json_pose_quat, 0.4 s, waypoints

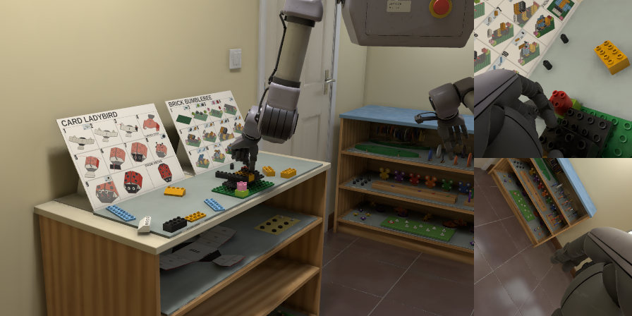R 376 -259 971, 3 -32 -95, 96 -24 11, 96, tips 15 -12 123, 26 105 124, 5 106 125, -16 106 122, -40 102 103. L 429 387 869, 3 0 -100, -90 -43 -3, 13, tips 15 -26 108, 23 -65 109, 5 -43 69, -11 -41 60, -27 -38 55. Base. Camera -1301 284 1361, 96 8 -25, 9 -100 1
{"right": {"position": [0.376, -0.259, 0.971], "rotation": [0.135, 0.783, 0.601, -0.087], "gripper": 0.096, "thumb": [0.015, -0.012, 0.123], "index": [0.026, 0.105, 0.124], "middle": [0.005, 0.106, 0.125], "ring": [-0.016, 0.106, 0.122], "little": [-0.040, 0.102, 0.103]}, "left": {"position": [0.429, 0.387, 0.869], "rotation": [0.009, -0.846, 0.534, -0.010], "gripper": 0.013, "thumb": [0.015, -0.026, 0.108], "index": [0.023, -0.065, 0.109], "middle": [0.005, -0.043, 0.069], "ring": [-0.011, -0.041, 0.060], "little": [-0.027, -0.038, 0.055]}, "base": [0.000, 0.000, 0.000]}

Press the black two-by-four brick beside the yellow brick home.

{"right": {"position": [0.377, -0.259, 0.971]}, "left": {"position": [0.428, 0.387, 0.864], "rotation": [0.001, -0.857, 0.516, 0.000], "gripper": 0.007, "thumb": [0.016, -0.030, 0.109], "index": [0.022, -0.061, 0.109], "middle": [0.005, -0.044, 0.074], "ring": [-0.011, -0.040, 0.066], "little": [-0.027, -0.037, 0.060]}}
